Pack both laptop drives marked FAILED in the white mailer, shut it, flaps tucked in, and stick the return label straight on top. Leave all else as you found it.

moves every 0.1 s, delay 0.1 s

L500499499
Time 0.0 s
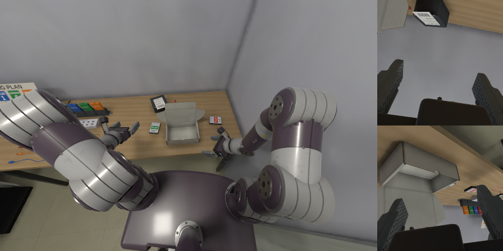C557 R527665324441573535446496416094e559554294 L422644348506550587400506503094e433550285

R503497501505494495500
R508493504512485486500
R513489508516479481500
R515486511517476479500e495483484 Le501500500
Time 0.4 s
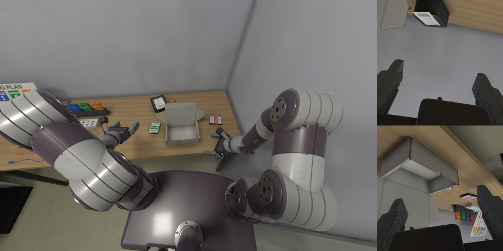C557 R530662326447577535464517408094e557550289 L422644348506550587400506503094e433549285

R518483513516475479500e496482486 Le502500500
R520481514514475479500 L501500500
R521480516513475479500
R521479516513475479500
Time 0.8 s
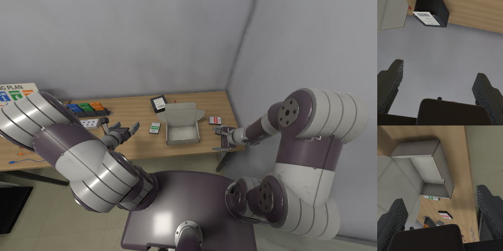C557 R538655332459584535509542410094e556544283 L422645348506550587400506503094e433551285

R521479516512474479500
R521479516510474479500
R522480516509473478500
R522480516508473478500
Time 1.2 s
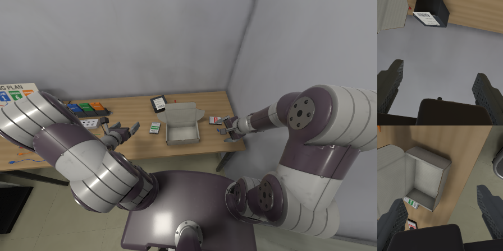C557 R547647339472589536555546430094e555539279 L422645348506550587400506503094e433550285

R521479515507473479500
R521479515506472479500
R520480514505472479500
R519483513503472479500
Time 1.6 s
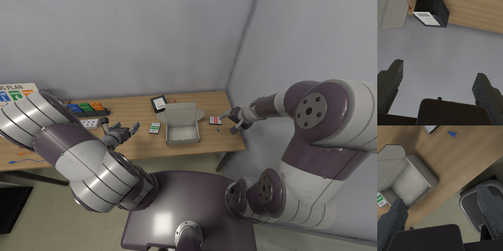C557 R555638346485592536590528466094e555536277 L422645348506550587400506503094e433550285

R516486511502472479500
R514488509501471479500
R509491505500479484500
R504496501500491493500
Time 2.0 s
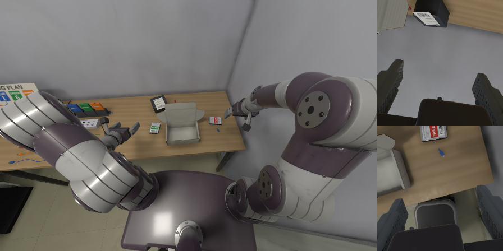C557 R561633350497594534600501504094e554535277 L422645348506550587400506503094e433550284

hold
R501500499
hold
B502500503
B506500512
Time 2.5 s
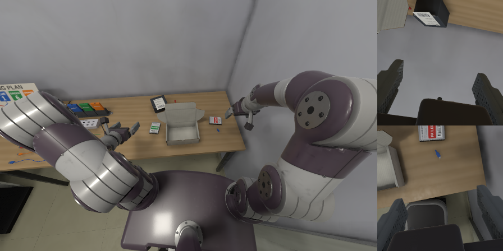C557 R561632350498594534600500506094e554535277 L422645348506550587400506503094e433550285

B511501525
B517501537
B522501548
L500500502 B526502558
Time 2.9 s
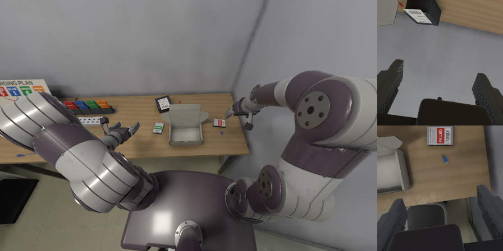C557 R561632351498594535600500506094e554535280 L422645348506550587400506503094e432550285

B530503566
B533503571
B535503575
B536503578
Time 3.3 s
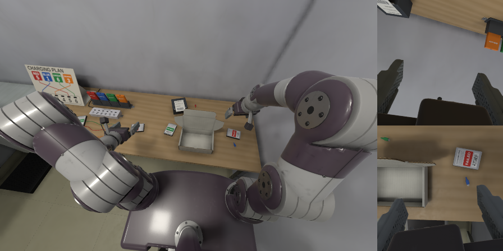C557 R561632350498594534600500505094e553535280 L422645348506550587400506503094e432550285

B536503578
B535503576
B533503572
B530503565
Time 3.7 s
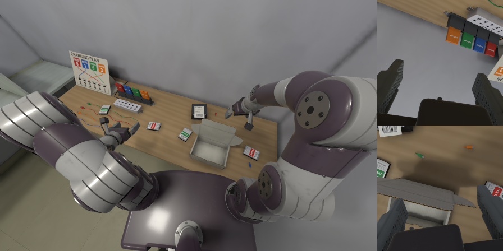C557 R561633350498594534600500505094e553535280 L422645348506550586400506503094e432550284

B526502556
B521501547
B516501536
B511501523
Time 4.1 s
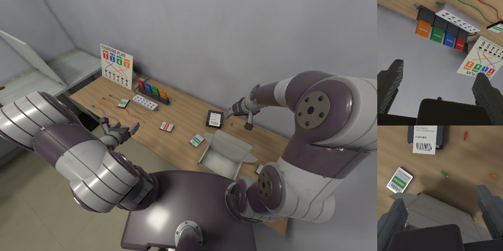C557 R561633350498594534600500505094e554535277 L422645347506550586400506503094e433550283

B505500511
hold
hold
hold
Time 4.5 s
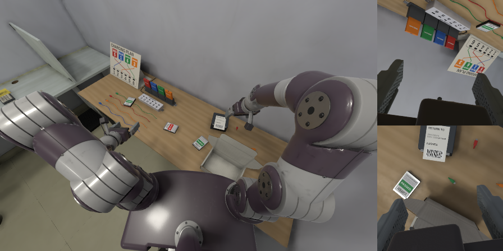C557 R561632350498594534600500505094e554535276 L422645348506550587400506503094e433550284

hold
hold
hold
hold
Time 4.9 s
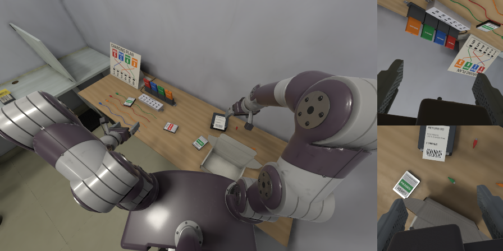C557 R561633350498594534600500505094e554535277 L422645348506550586400506503094e433550284

R512501489498514505500 L501502500495486491500
R524503478495528509500e503500496 L503505502490471482500e522487507
R535507469494534511500 L511507505490466477500e526487510
R541510464494534510500e505500495 L517509508492466475500e524492515
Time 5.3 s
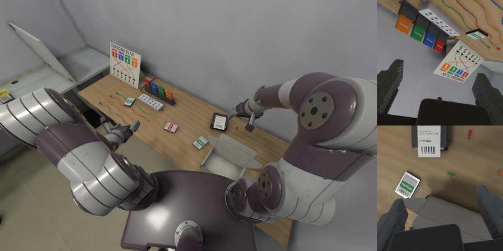C557 R568634345498595531597509479094e556535275 L423647349493558581405522476094e440547287

R543516462494535509500e505501496 L524513512495467473500e522497524
R542520462494535509500e514504500 L528516516498467473500e523502528
R540525464494535508500e519505506 L532518519500467473500
R539530465494535507500e524507511 L535519521502466474500
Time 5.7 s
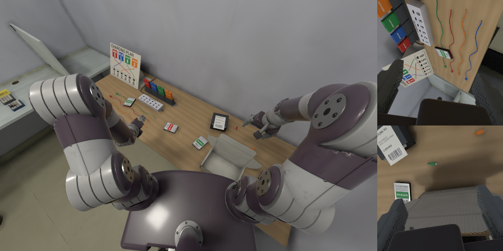C557 R585641329497597524573518434094e562536275 L433654355480568571444551435094e450548298

R538534466493536506500e529511513 L537521522503465476500
R536536467493536505500e532514515 L537522522505465477500
R534539469494536504500e536517516 L536521522508465478500
R531541470494536504500e540521515 L533521521509464479500
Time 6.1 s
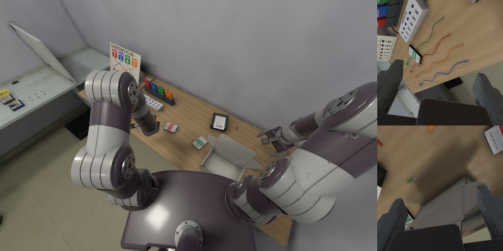C557 R600656316498599516528516405094e576542280 L449663364471573562503566425094e465556311

R529543471494536503500e542525513 L531521519510464480500
R528545472494536502500e542529512 L528520517511464481500
R526546475494536501500e543533511 L525520515511464481500
R522547478494536501500e541536511 L523519514511464481500
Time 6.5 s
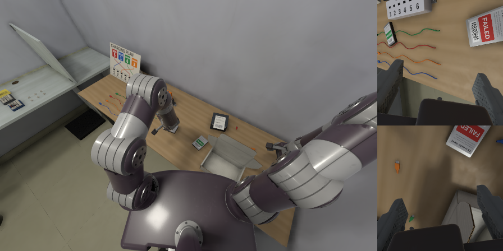C557 R613675304498600508475507403094e594554285 L462672373460574554558566453094e477566319

R515542483495536500500e536534513 L520519512511463481500e511512507
R509535489495533499500e527529512 L517519510511463481500
R503520494497521499500e511515508 L515519509511463481500e512519515
L514518507510464481500
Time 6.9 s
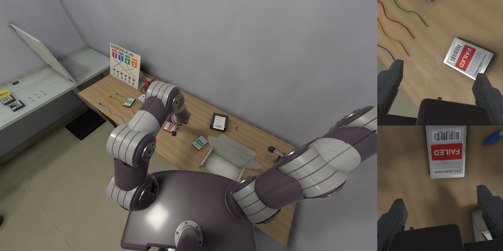C557 R618692298499600500432499426094e605567290 L471682378454578542587549505094e483576325

L511517506509464482500
L509517504508463482500
L508517503507462482500
L507517502507462482500
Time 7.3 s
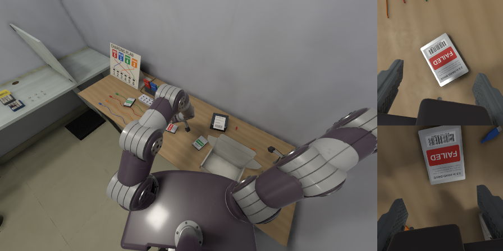C557 R618693298500600500430500428094e605567289 L476690381457586527579521558094e485583330

L505516500506462482500
L503514499505465483500
L501508498502478489500
hold
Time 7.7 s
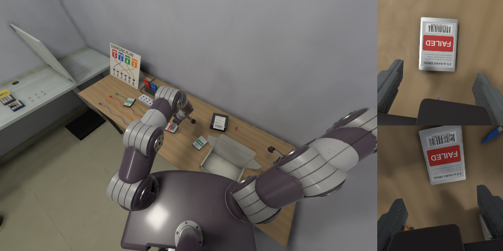C557 R618693298500600500430500428094e605567289 L479696381467594514540501592094e481587334

L499499499
hold
hold
L499500499500500500500
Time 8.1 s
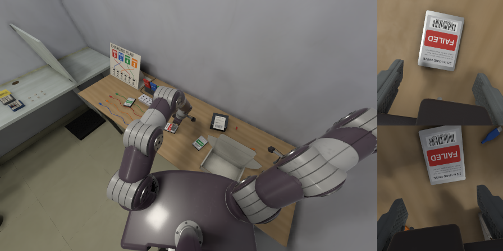C557 R619693298500600500430500428094e605567289 L479696381469594513538500592094e481587334

R499498499
R498498498
hold
hold
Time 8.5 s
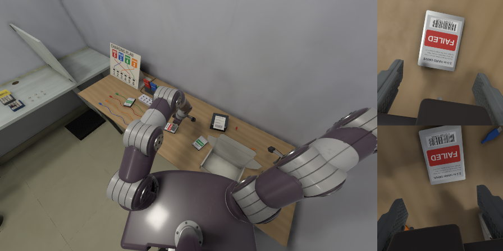C557 R618692298500600500430500428094e605567289 L479697381468594513538500592094e481587334

hold
R504513491 L488508503501500500500
R508527482 L477518507
R508537480500501499500 L473527507
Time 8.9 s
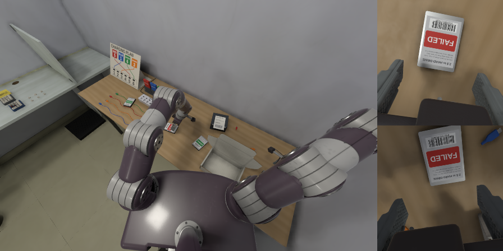C557 R620696295499600500430500428094e609572288 L476699382468594513538500593094e479591336

R507540483 L476531507
R504537488 L483530505
R501530493 L490524502
R500517497 L495514500
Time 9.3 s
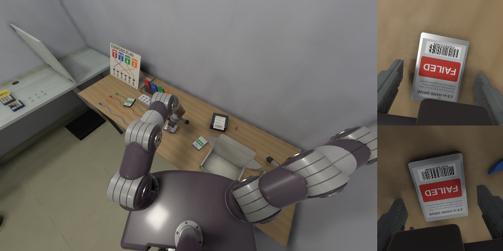C557 R622712289500600500430500429094e616587286 L468712385468594513538500593094e475601339

hold
hold
R499499499500500500460 L498499499500500500460
R499499499500500500460 L499500500500500500460
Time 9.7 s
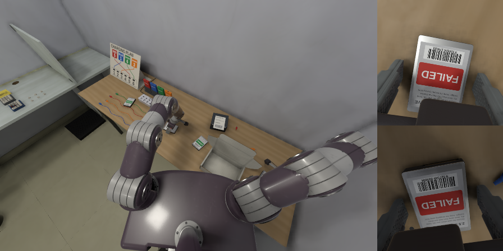C557 R622715289500600500430500429094e617588286 L467714385468594513538500592094e475603339

R500499500500500500460 L499500500500500500460
R500499500500500500490 L499500499501500500490
R499499500500500500490 L499500499501500500490
R499499499500500500490 L499500499500500500490
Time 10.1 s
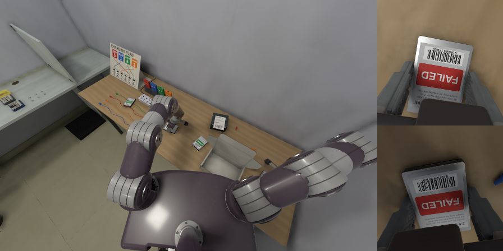C557 R623715289500600500430500429069e617588287 L467714385468594514538499593070e475602339

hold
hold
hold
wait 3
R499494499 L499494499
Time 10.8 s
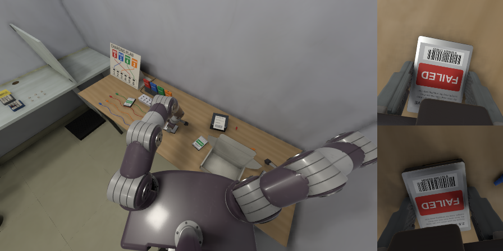C557 R623715289500600500430500429069e617588286 L467714385468594513538500593070e475603339

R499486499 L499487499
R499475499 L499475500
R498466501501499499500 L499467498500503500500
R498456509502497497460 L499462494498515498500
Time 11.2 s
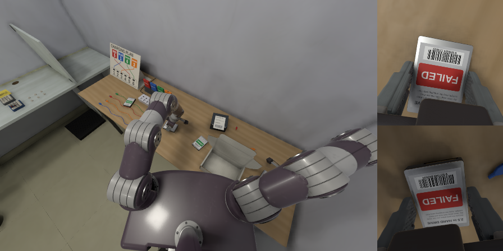C557 R623706289501600500430501428070e613579285 L467705385469594514540499592070e474594338

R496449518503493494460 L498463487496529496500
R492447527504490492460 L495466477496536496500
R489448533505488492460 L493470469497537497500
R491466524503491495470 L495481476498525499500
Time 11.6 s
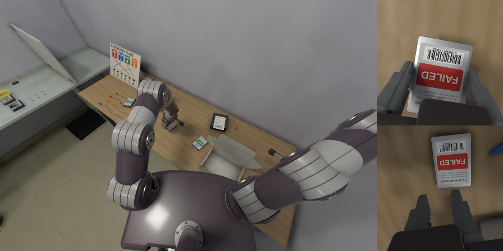C557 R620685300511599507441512420002e599560287 L466691376482596523578500563070e469575330

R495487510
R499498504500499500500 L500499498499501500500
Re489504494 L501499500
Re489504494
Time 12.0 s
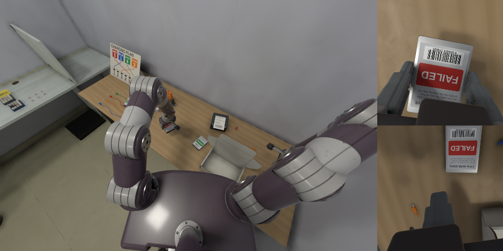C557 R619682303512599508444514418000e596557287 L465690374484596523582500557070e467572329

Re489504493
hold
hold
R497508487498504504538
